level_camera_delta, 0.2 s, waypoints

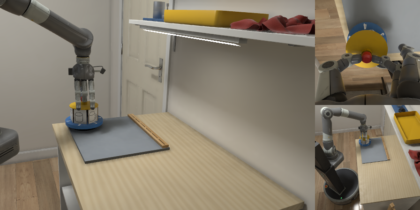R -327 394 1309, 0 100 0, 32 0 -95, 23, tips 0 -26 158, 30 94 176, 0 20 160, -30 96 176. Base. Camera 541, 2 29 96, 100 -5 0

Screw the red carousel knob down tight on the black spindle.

R499500501499554500486t500505498i500500500m500493497r500500500 B500500500
